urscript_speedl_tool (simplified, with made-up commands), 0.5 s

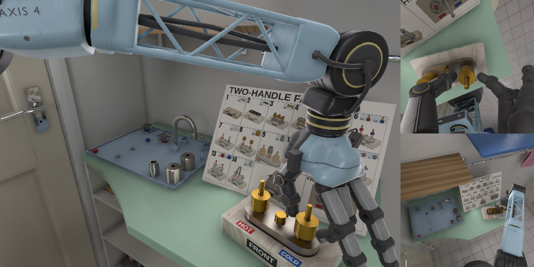R 193 323 346, 1 100 0, 44 -1 -90, 45, tips 0 -36 176, 30 119 162, 0 33 178, -30 118 162. Camera 1250, 0 40 92, 100 1 0

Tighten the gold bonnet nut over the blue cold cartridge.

speedl(in_tool([0.001, 0.000, 0.000, 0.01, -0.01, -1.62]), a=5)
rq_move(178)
set_thumb([0.000, 0.000, 0.000])
set_index([0.000, 0.006, -0.004])
set_middle([0.000, 0.000, 0.000])
set_ring([0.000, 0.007, -0.006])
